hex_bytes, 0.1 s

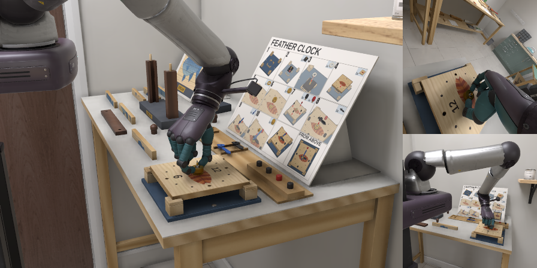R -19 365 828, 0 100 0, -61 0 -80, 10, tips 16 29 107, 18 63 108, 6 45 63, -10 43 56, -22 42 51. Base. Camera 410, -1 32 95, 100 2 0

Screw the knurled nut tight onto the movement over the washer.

800800800804809A93FFF800800800800800800800800800800800800800800800800800800
